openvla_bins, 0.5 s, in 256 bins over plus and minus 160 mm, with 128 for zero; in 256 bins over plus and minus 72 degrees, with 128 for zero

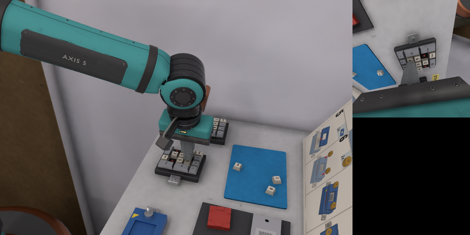R 29 86 785, 7 69 72, -95 -17 26, 0. Camera 566, -1 -82 -57

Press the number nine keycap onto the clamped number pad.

128 131 130 128 128 128 7
